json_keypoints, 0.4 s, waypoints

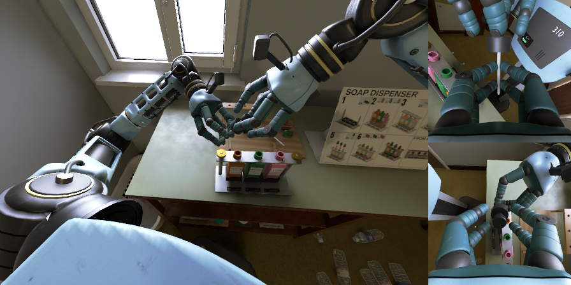R 360 77 325, -18 53 -83, 92 38 5, 34, tips 19 -25 131, 19 26 131, -19 25 131, -19 -25 131. L 348 121 263, -53 -78 -34, -82 38 42, 0, tips 19 7 130, 19 -9 130, -19 -9 130, -19 6 130. Base. Camera 122 35 532, 57 28 -77, 44 -90 0
{"right": {"points": [381.5, 13.4, 424.5, 335.2, 66.7, 323.8, 385.4, 87.6, 326.4], "thumb": [18.7, -25.1, 131.4], "index": [18.6, 25.6, 130.8], "middle": [-18.6, 25.0, 131.2], "ring": [-18.6, -25.1, 131.0]}, "left": {"points": [411.4, 213.9, 303.5, 339.4, 124.4, 267.4, 355.9, 116.8, 259.1], "thumb": [18.5, 6.5, 130.1], "index": [18.6, -9.3, 130.3], "middle": [-18.6, -8.9, 130.0], "ring": [-18.6, 5.9, 130.2]}, "base": [0.0, 0.0, 0.000]}

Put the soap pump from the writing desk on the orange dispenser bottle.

{"right": {"points": [378.4, 21.3, 412.7, 332.2, 74.9, 312.0, 382.4, 95.7, 314.7], "thumb": [18.7, -25.0, 131.4], "index": [18.6, 25.4, 130.9], "middle": [-18.6, 24.9, 130.6], "ring": [-18.6, -24.9, 131.0]}, "left": {"points": [411.4, 214.1, 303.6, 339.4, 124.6, 267.5, 355.9, 116.9, 259.2], "thumb": [18.5, -3.6, 125.1], "index": [18.6, 8.9, 121.1], "middle": [-18.6, 8.2, 121.3], "ring": [-18.6, -9.2, 122.2]}}
